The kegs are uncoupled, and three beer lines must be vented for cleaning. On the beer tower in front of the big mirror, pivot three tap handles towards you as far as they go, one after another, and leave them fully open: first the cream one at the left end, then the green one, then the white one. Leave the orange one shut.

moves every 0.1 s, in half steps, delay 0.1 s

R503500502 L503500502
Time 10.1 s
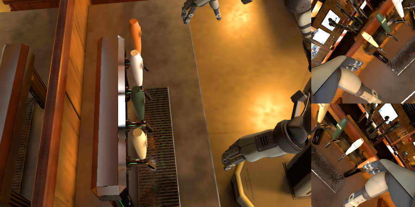C559 R528668424500600500400500493081t513490603i518589604m503590605r489590602e605668444 L546668314500600499600500506080t513510603i518411604m503411605r489410602e613672318

R503494502e496498499 L503494502
R503480502e496484499 L503480502e496482499
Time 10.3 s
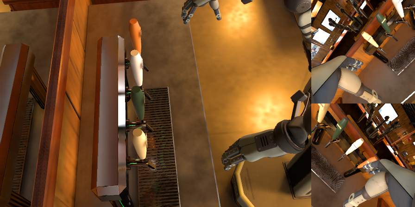C559 R527667424500600500400500493081t513490603i518589604m503590605r489590602e605668444 L546667314500600499600500506080t513510603i518411604m503411605r489410602e613671318

R505464503e496468499 L503462502e497468501
R505454503e491466499 L505452503e496462502
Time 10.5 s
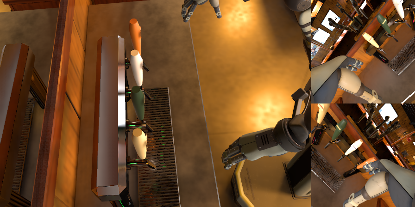C559 R527663424500600500400500493081t513490603i518589604m503590605r489590602e605664444 L545663314500600499600500506080t513510603i518411604m503411605r489410602e613668318

R506450502e487468498 L505450503e493462503
R503458502e491464499 L503458502e494462501
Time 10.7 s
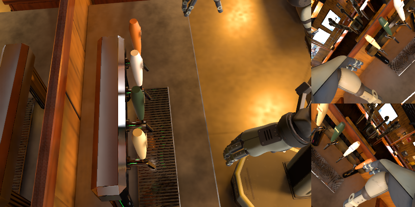C559 R528657424500600500400500493081t513490603i518589604m503590605r489590602e604660444 L546657314500600499600500506080t513510603i518411604m503411605r489410602e613663318

R501474503e504458501 L502472501e497464498
R502490501e504476501
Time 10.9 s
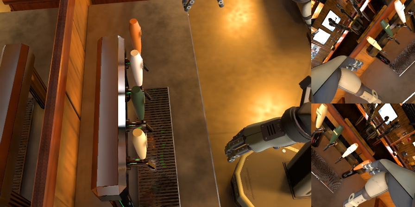C559 R527654424500600500400500493081t513490603i518589604m503590605r489590602e605655444 L546654314500600499600500506080t513510603i518411604m503411605r489410602e613659318

Re497498501
hold
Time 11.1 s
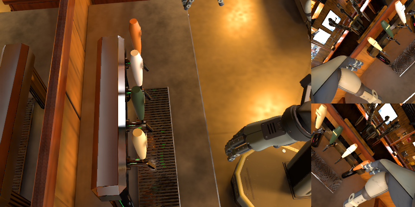C559 R528654424500600500400500493081t513490603i518589604m503590605r489590602e605654444 L546654314500600499600500506080t513510603i518411604m503411605r489410602e613658317

hold
hold
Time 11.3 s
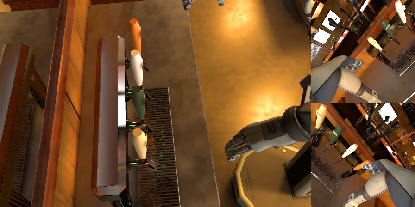C559 R527654424500600500400500493081t513490603i518589604m503590605r489590602e605655444 L545654314500600499600500506080t513510603i518411604m503411605r489410602e613658318

Lt501500500i500499500
Lt517490502i501494498m500497500r500499500
Lt542465496i502486493m500488497r499493498
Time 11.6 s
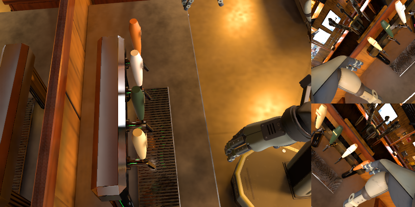C559 R527654424500600500400500493081t513490603i518589604m503590605r489590602e605655444 L545654314500600499600500506080t513510603i518411604m503411605r489410602e613658318

Lt550440481i504474483m500473491r498487494
Lt531424465i504476482m500467484r497477487
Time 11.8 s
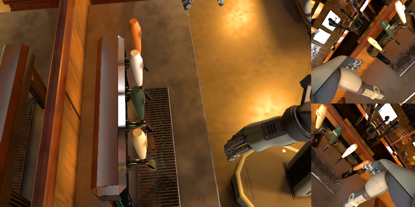C559 R528654424500600500400500493081t513490603i518589604m503590605r489590602e605655444 L546654314500600499600500506078t540493604i519402600m503403604r489406601e613658318

Lt498431462m500474484r497477484
Lt482455474i501493493m500490492
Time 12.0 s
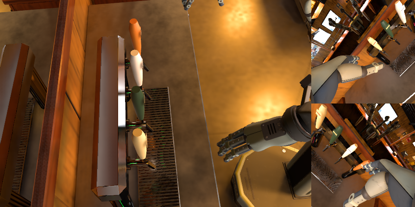C559 R527654424500600500400500493081t513490603i518589604m503590605r489590602e605655444 L546654314500600499600500506050t568445581i522385588m503380595r487392594e613658318

Lt484481490i500499498m500496496r499492493
Lt492494498i499508506m500502502r499498498
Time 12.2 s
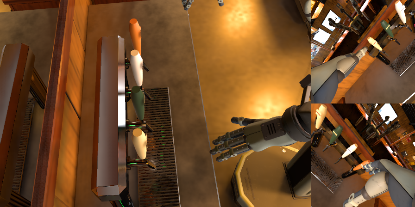C559 R527654424500600500400500493081t513490603i518589604m503590605r489590602e605655444 L545654314500600499600500506026t554417564i522382584m503374589r486382585e613658318

Lt499500501i498527511m501518510r500509507
Lt502503502i498542506m501540511r502530512
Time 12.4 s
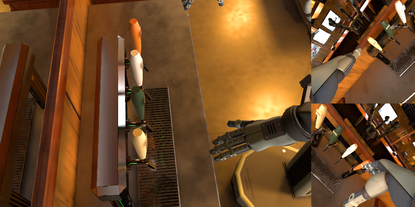C559 R527654424500600500400500493081t513490603i518589604m503590605r489590602e605655444 L546654314500600499600500506022t550415564i522387588m503375590r486381585e613658318

Lt501503502i498540498m501548503r503545507
Lt501502501m500535496r503540499
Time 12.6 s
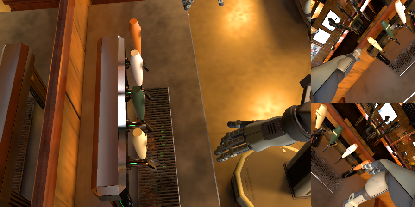C559 R527654424500600500400500493081t513490603i518589604m503590605r489590602e605655444 L546654314500600499600500506000t551416565i520416595m504402601r487399595e613658318

Lt503502500r501526493
Lt503502501i500503498m500507497
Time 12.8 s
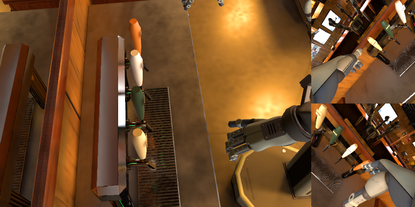C559 R527654424500600500400500493081t513490603i518589604m503590605r489590602e605655444 L546654314500600499600500506000t551417566i519430590m504425596r489427593e613658318

Lm500503498
L502500504i500501499
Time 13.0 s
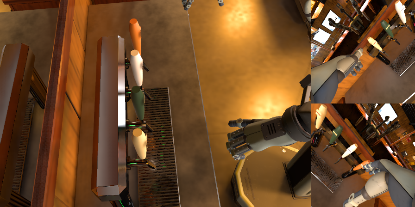C559 R527654424500600500400500493081t513490603i518589604m503590605r489590602e605655444 L546654314500600499600500506000t553419566i519432589m504428595r489433589e613658318

L497502508502504501500m500501499
L484506520506510502500
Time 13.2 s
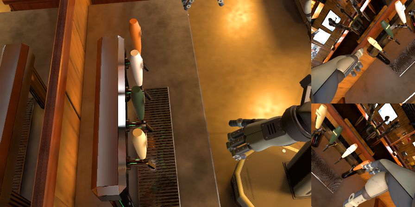C559 R528654424500600500400500493081t513490603i518589604m503590605r489590602e605655444 L545654314500600499600500506000t553419567i519432588m504429594r488434589e613658318

L464514536511518505500e482512505
L445520550515526510500e478514507
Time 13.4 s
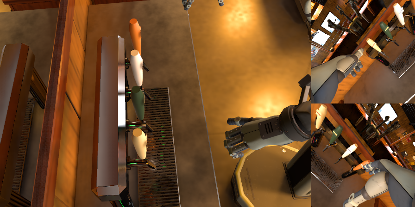C559 R528654424500600500400500493081t513490603i518589604m503590605r489590602e605655444 L542655317499600503600501501000t554419567i519432588m504429593r488434589e611659318

L428524560517530514500e471518507
L413526565520532521500e464522510
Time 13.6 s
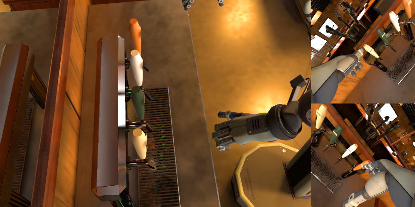C559 R528654424500600500400500493081t513490603i518589604m503590605r489590602e605655444 L537657321497600507600504493000t554419567i519432588m504429593r488434589e610660318

L401526561520530528500e463528509
L394528554518526534500e460532509
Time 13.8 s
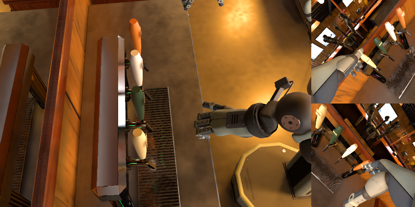C559 R527654424500600500400500493081t513490603i518589604m503590605r489590602e605655444 L524661330489598517597514479000t554419567i519432588m504429593r488434589e605664320

L390532542515518539500e460534509
L392534528510510543500e464534510
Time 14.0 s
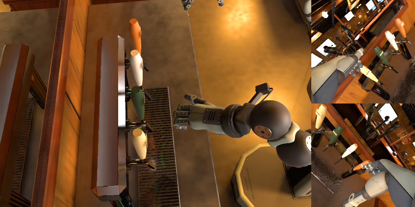C559 R527654424500600500400500493081t513490603i518589604m503590605r489590602e605655444 L512664336479594525592528471000t554419567i519432588m504429593r488434589e601667321

L399536514504502541500e467532509
L411536503499496538500e470532509
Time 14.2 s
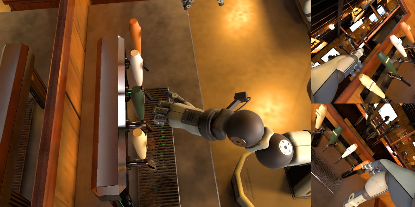C559 R527654424500600500400500493081t513490603i518589604m503590605r489590602e605655444 L499668338465589529585543470000t554419567i519432588m504429593r488434589e598670322

L428534495495492533500e473528508
L446530490494490527500e478526507
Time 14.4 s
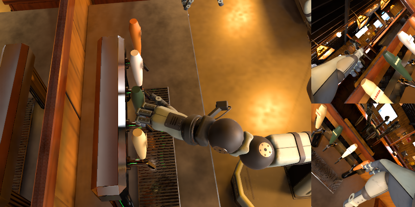C559 R527654424500600500400500493081t513490603i518589604m503590605r489590602e605655444 L489672338453584527579553471000t554419567i519432588m504429593r488434589e595673323

L465524491495492518500e482520505
L483514496495496511500e488516504
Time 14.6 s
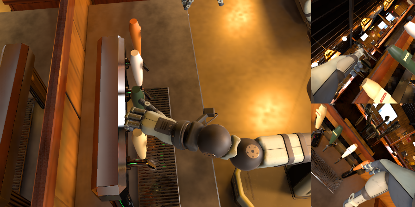C559 R527654424500600500400500493081t513490603i518589604m503590605r489590602e605655444 L483675337445580523575560472000t554419567i519432588m504429593r488434589e594674323

L497504501
hold
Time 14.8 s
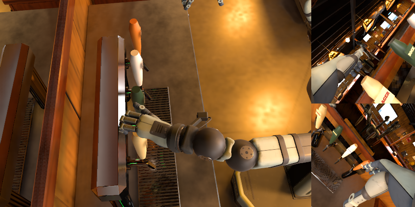C559 R527654424500600500400500493081t513490603i518589604m503590605r489590602e605655444 L481676336443579522574561472000t554419567i519432588m504429593r488434589e593675323

hold
L506498502
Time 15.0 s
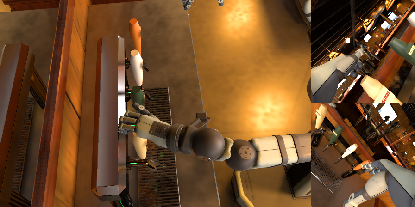C559 R528654424500600500400500493081t513490603i518589604m503590605r489590602e605655444 L481676336442579521574561472000t554419567i519432588m504429593r488434589e593675323

L503502502
L497518505
L490534508
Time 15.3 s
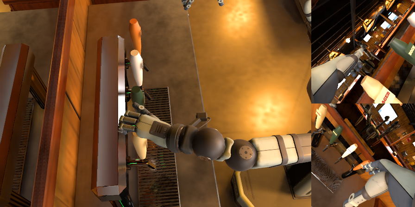C559 R528654424500600500400500493081t513490603i518589604m503590605r489590602e605655444 L480676336442579522574562472000t554419567i519432588m504429593r488434589e593676324

L494544506
L508542503
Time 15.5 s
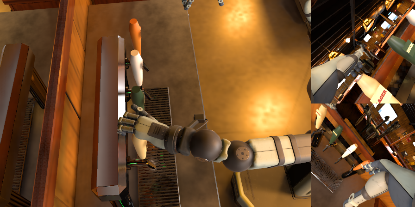C559 R527654424500600500400500493081t513490603i518589604m503590605r489590602e605655444 L478681337442579522574561472000t554419567i519432588m504429593r488434589e592677324

L532522500
L554506498
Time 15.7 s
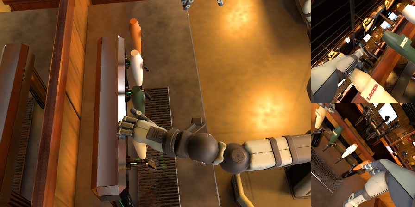C559 R527654424500600500400500493081t513490603i518589604m503590605r489590602e605655444 L479685337443579522574561472000t554419567i519432588m504429593r488434589e596672323

L572502500
L582508504
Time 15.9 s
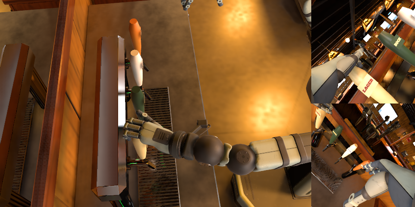C559 R527654424500600500400500493081t513490603i518589604m503590605r489590602e605655444 L485686337442579522573562472000t554419567i519432588m504429593r488434589e603664323

L583518505
L577526504
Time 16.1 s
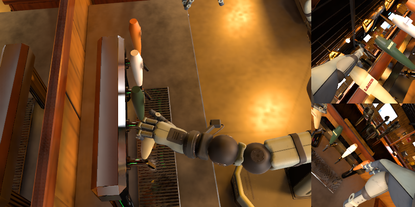C559 R528654424500600500400500493081t513490603i518589604m503590605r489590602e605655444 L495686337442578522573562472000t554419567i519432588m504429593r488434589e611658323

L567530504
L554530502
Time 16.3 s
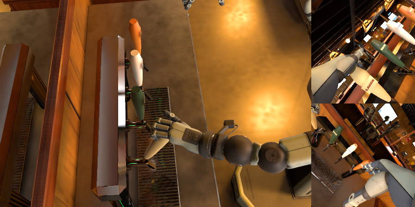C559 R528654424500600500400500493081t513490603i518589604m503590605r489590602e605655444 L503689338442578522573562472000t554419567i519432588m504429593r488434589e617654323

L541526503m500501500
L529518503498500499500
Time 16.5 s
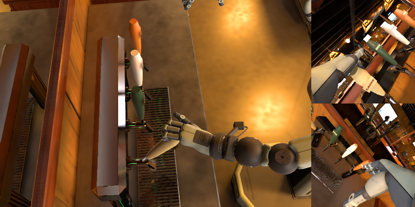C559 R528654424500600500400500493081t513490603i518589604m503590605r489590602e605655444 L507692338442578522573562473000t554419567i519432588m504429593r488434589e619653323

L518508502m500502500
hold
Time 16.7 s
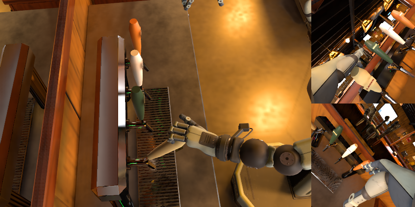C559 R527654424500600500400500493081t513490603i518589604m503590605r489590602e605655444 L510694338442578522573562472000t554419567i519432588m504427594r488433590e622652323

Lr501502499
hold
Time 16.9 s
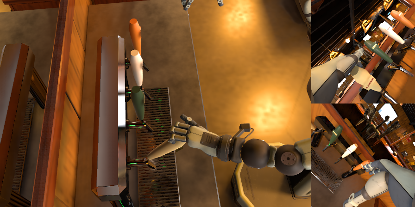C559 R527654424500600500400500493081t513490603i518589604m503590605r489590602e605655444 L510694338442578521573562472000t554419567i519432588m504427594r488433589e622652323

L505498503m500505499r501503499
L499478509502498501500r501503499
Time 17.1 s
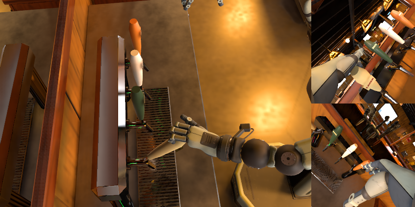C559 R527654424500600500400500493081t513490603i518589604m503590605r489590602e605655444 L510694338442579521574562472000t554419567i519432588m504427594r488432589e622652323

L492456516502496504500m500505499r501503499
L478440533502496508500m500502500
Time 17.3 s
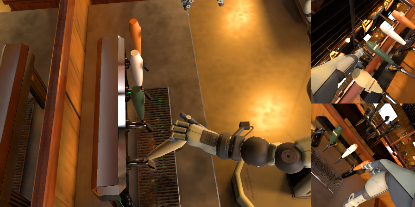C559 R528654424500600500400500493081t513490603i518589604m503590605r489590602e605655444 L509690339441578521573563474000t554419567i519432588m504431593r489435588e622651324

L465438551504494512500m500499500r500499500
L457450565504492512500m500498501
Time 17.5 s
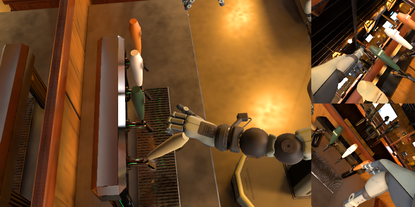C559 R528654424500600500400500493081t513490603i518589604m503590605r489590602e605655444 L507684342438576521572565475000t554419567i519432588m504432593r489435588e622651326

L450466570504492512500
L444476573504492515500
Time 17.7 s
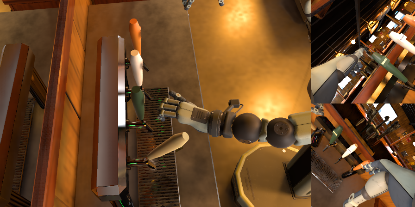C559 R527654424500600500400500493081t513490603i518589604m503590605r489590602e605655444 L499679352433572520569569479000t554419567i519432588m504430593r489434588e617652334

L440482568504492515500m500499500
L437490561503494514500
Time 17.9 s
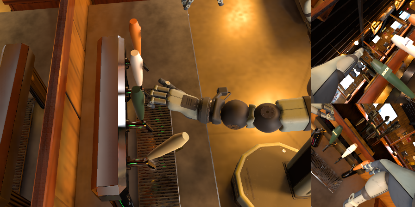C559 R527654425500600500400500493081t513490603i518589604m503590605r489590602e605655444 L492677359429568519566573483000t554419567i519432588m504430594r489434588e612655339

L434496555504494512500
L439500541503494509500
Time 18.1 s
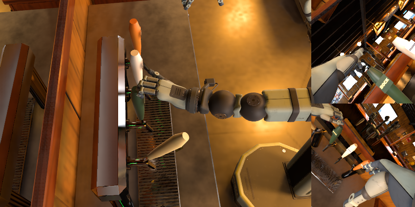C559 R527654425500600500400500493081t513490603i518589604m503590605r489590602e605655444 L484676365426565518563576485000t554419567i519432588m504429594r489434588e605659343

L447504529502496508500
L464520514
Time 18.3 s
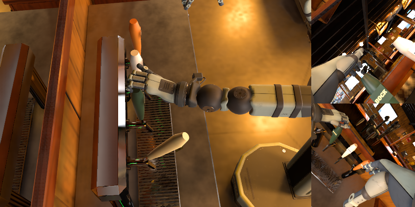C559 R527654425500600500400500493081t513490603i518589604m503590605r489590602e605655444 L479677368424563517562578486000t554419567i519432588m504429594r489434588e602662345

L479536505
L496540499
